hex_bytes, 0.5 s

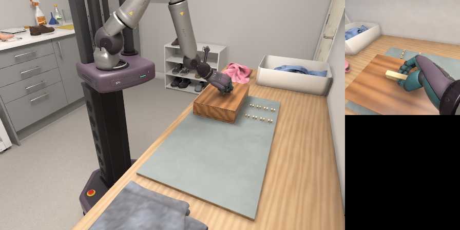R 250 454 1020, 30 81 51, 88 -3 -47, 12, tips 14 33 124, 24 60 126, 5 60 125, -10 42 56, -22 42 51. Base. Camera 1359, 0 51 86, 100 0 0

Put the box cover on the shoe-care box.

800800800800800800A467EC6AA84B8099058288078F282A8027E882E7F77FE824800800800
